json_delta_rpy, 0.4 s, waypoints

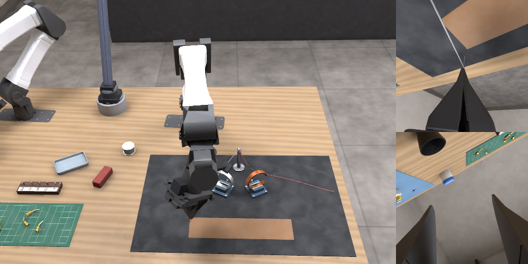R 283 -319 118, 85 27 -46, -13 94 32, 75. L 511 354 68, 29 -31 -90, 69 72 -2, 0. Camera 1164 477 870, -77 -12 -63, -12 99 -4

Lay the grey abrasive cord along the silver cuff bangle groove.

{"left": {"position": {"x": 7.7, "y": 26.1, "z": -0.3}, "rotation": {"roll": -1.3, "pitch": 0.0, "yaw": 4.8}}}
